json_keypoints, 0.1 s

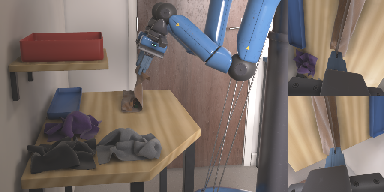R 463 -96 138, 39 -2 -92, 92 -5 39, 2. L 475 70 138, 40 -2 -92, -92 5 -40, 2. Base. Camera 638 1354 402, -13 -96 -27, -99 13 0
{"right": {"points": [416.1, -93.3, 248.1, 452.7, -95.5, 133.3, 473.0, -96.6, 141.9]}, "left": {"points": [427.7, 72.5, 248.6, 465.0, 70.7, 134.0, 485.3, 69.5, 142.8]}, "base": [0.0, 0.0, 0.000]}

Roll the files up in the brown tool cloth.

{"right": {"points": [447.7, -96.1, 246.7, 476.8, -97.6, 129.8, 498.5, -99.0, 137.4]}, "left": {"points": [459.3, 69.7, 247.3, 489.0, 67.7, 130.5, 510.6, 66.2, 138.3]}, "base": [0.1, 0.0, 0.000]}
